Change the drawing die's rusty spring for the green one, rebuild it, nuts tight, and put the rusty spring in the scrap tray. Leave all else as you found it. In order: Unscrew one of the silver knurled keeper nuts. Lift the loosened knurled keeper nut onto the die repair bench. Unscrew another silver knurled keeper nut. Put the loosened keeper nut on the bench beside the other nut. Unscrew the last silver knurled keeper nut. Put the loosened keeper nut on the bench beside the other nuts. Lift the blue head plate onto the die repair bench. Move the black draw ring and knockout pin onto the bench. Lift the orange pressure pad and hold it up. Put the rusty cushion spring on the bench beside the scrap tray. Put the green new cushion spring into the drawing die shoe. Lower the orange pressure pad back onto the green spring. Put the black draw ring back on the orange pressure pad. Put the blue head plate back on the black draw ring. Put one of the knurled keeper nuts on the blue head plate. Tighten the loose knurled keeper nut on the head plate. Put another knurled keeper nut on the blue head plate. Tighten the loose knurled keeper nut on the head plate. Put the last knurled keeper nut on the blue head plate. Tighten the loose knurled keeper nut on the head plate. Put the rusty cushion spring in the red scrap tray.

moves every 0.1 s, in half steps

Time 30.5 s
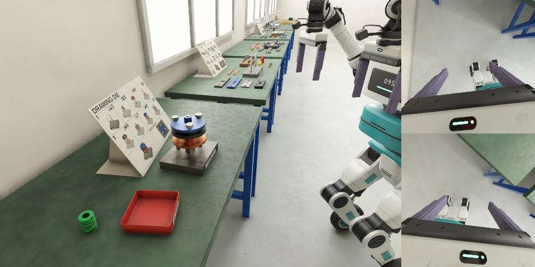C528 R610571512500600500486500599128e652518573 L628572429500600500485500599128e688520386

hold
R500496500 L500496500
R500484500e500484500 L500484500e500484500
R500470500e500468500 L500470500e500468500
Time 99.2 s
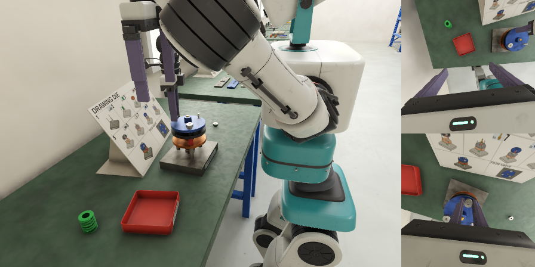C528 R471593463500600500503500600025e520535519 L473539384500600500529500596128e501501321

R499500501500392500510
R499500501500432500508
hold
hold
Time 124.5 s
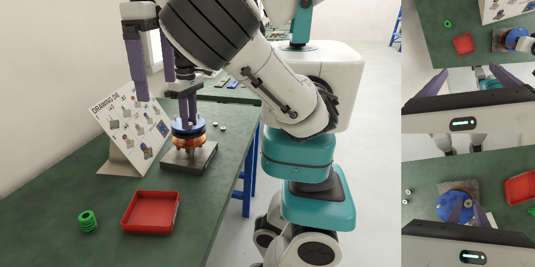C528 R485593445500600499433500425033e519525513 L473539384500600500529500596128e501501321

R500500500500616500500
R500500500500608500467
R500500500501568499500
R500500500500526500500
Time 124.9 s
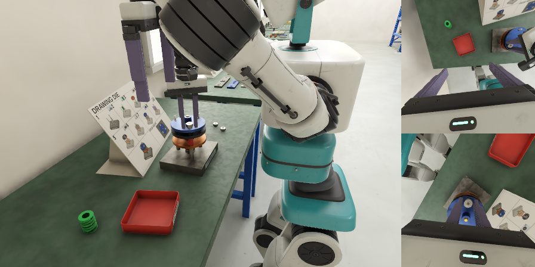C528 R485593445500600500401500489033e520521512 L473539384500600500529500596128e501501321

hold
hold
hold
hold
R500500500500452500500
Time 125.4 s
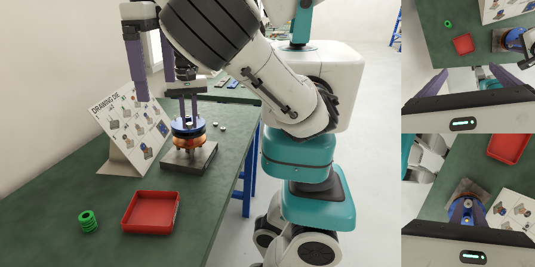C528 R485593445500600500401500486025e520521512 L473539384500600500529500596128e501501321

R500500500500402500500
R500498500500384500500
R500498500500384500500
R499498501500384500500
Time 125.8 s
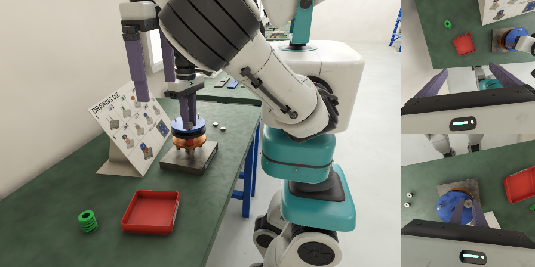C528 R485593445500600500437500422025e519526513 L473539384500600500529500596128e501501321

R499498501500384500500
R499500501500384500500
R500500500500384500500
R500500500501384501500e497508500
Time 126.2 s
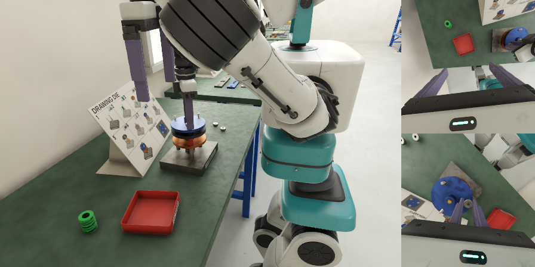C528 R485593445500600500520500402025e518530513 L473539384500600500529500596128e501501321

R500500500501384501500
R500500500500384500500
R499500501500384500500
R500500500500384500500
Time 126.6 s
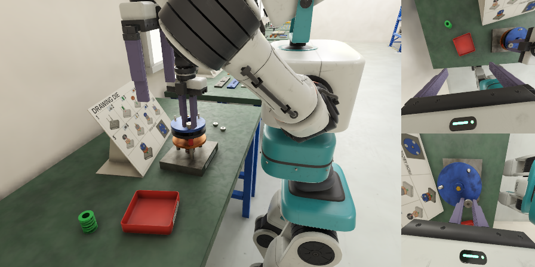C528 R485593445500600500593500463025e517533513 L473539384500600500529500596128e501500321

R500498500500384500500
R500498500500384500500
R500498500500384500500
R500498500500384500500
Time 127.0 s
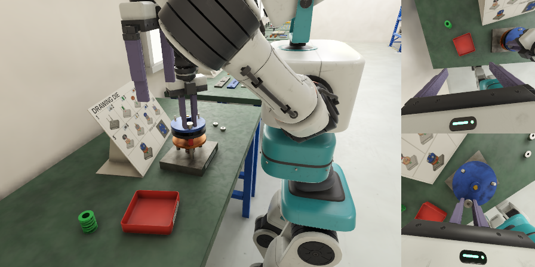C528 R485593445500600500588500548025e516536513 L473539384500600500529500596128e501500321

R500498500500384500500
R500498500500384500500
R500498500500384500500e499506499
R500498500500384500500
